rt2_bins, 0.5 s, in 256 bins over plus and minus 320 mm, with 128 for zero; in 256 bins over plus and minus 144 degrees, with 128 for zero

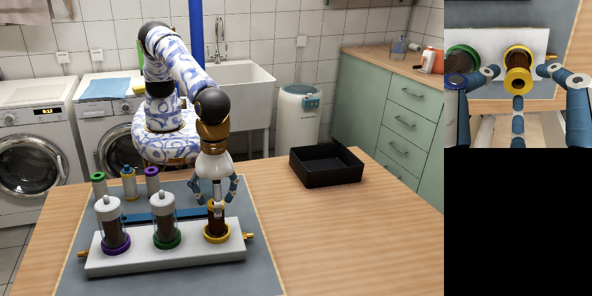R 625 132 1005, 0 -1 -100, 51 86 0, 58, tips 0 -37 147, 32 19 147, -32 19 146. Base. Camera 1278 70 1507, -88 11 -47, 13 99 -2

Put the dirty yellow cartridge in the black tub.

0 128 128 128 128 128 128 212 128 134 128 123 125 128 133 125 128 128 128 128
